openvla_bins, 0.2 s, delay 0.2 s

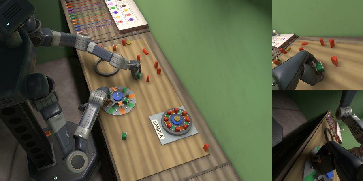R -170 60 1438, 31 48 82, -36 -74 57, 11, tips 16 28 124, 16 64 125, 7 45 63, -10 42 56, -22 42 51. L 10 -93 1571, 24 69 68, -42 71 -56, 20, tips 15 -22 124, 15 -72 125, 6 -43 74, -10 -40 66, -22 -39 60. Base. Camera 2011, 0 -62 -79

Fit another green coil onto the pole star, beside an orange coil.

132 127 129 128 128 128 0 128 128 128 128 128 128 128 128 128 128 128 128 128 128 128 128 128 128 128 128 128 54 128 128 128 128 128 128 128 128 128 128 128 128 128 128 128 128 128 128
